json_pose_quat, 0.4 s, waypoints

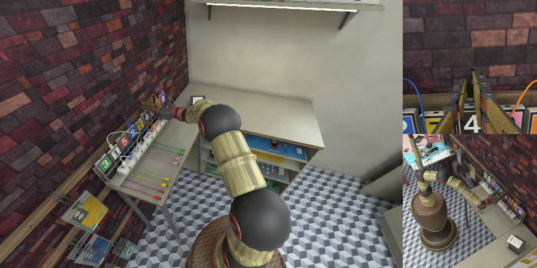R 821 5 245, 79 61 -1, 61 -79 0, 11. Base. Camera 46 144 763, 58 -39 -72, -56 -83 0
{"arm": {"position": [0.821, 0.005, 0.245], "rotation": [0.227, -0.673, -0.230, -0.666], "gripper": 0.011}, "base": [0.000, 0.000, 0.000]}

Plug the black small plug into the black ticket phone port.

{"arm": {"position": [0.822, 0.004, 0.240], "rotation": [0.227, -0.668, -0.231, -0.670], "gripper": 0.000}}
